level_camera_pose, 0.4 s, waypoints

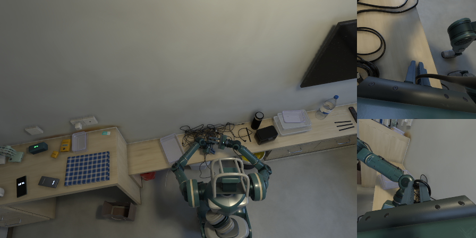R 140 1750 819, -94 10 32, 20 -59 78, 14. L 175 1978 797, 58 80 -17, -28 0 -96, 7. Base. Camera 1998, -6 86 50, 100 7 0
R535938455406510532520441578014 L544995449558580483472500404007 B500500500

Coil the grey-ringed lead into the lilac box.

R551947481437524574516411543000 L545995449538592488471500404008
